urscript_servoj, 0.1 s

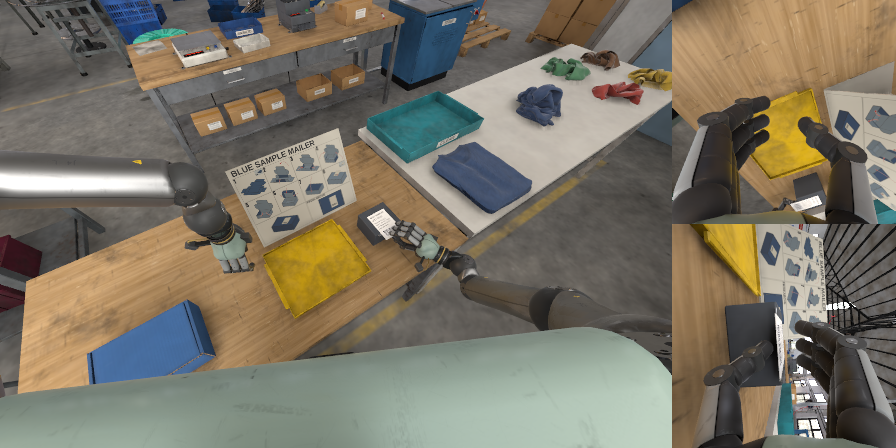R joints 24 39 -82 44 51 54 78, 549 -263 862, 62 79 -1, 1 0 100, 26, tips 0 -22 145, 23 21 147, 0 21 147, -23 22 147. L joints 99 42 -124 117 -60 -12 -19, 457 219 966, 10 1 -99, 99 0 10, 33, tips 0 26 145, 23 -24 147, 0 -25 147, -23 -24 147. Torso joints 871. Base. Head -6 56. Camera 125 -8 1586, 55 -6 -83, -10 -99 0
servoj([0.4158, 0.6892, -1.4343, 0.7687, 0.8949, 0.9492, 1.3648]) # right
rq_move(203) # right
set_thumb([0.000, -0.022, 0.145]) # right
set_index([0.023, 0.021, 0.147]) # right
set_middle([0.000, 0.021, 0.147]) # right
set_ring([-0.023, 0.022, 0.147]) # right
servoj([1.7303, 0.7413, -2.1726, 2.0506, -1.0506, -0.2155, -0.3255]) # left
rq_move(189) # left
set_thumb([0.000, 0.026, 0.145]) # left
set_index([0.023, -0.024, 0.147]) # left
set_middle([0.000, -0.025, 0.147]) # left
set_ring([-0.023, -0.024, 0.147]) # left
set_torso([0.871])
set_base([0.000, 0.000, 0.0000])
set_head([-0.1046, 0.9763])

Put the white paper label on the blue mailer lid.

rq_move(217) # right
set_thumb([0.000, -0.018, 0.145]) # right
set_index([0.023, 0.016, 0.147]) # right
set_middle([0.000, 0.016, 0.147]) # right
set_ring([-0.023, 0.017, 0.147]) # right
rq_move(190) # left
set_thumb([0.000, 0.025, 0.145]) # left
set_index([0.023, -0.025, 0.147]) # left
set_middle([0.000, -0.024, 0.147]) # left
set_base([0.000, 0.000, -0.0002])
set_head([-0.1029, 0.9763])
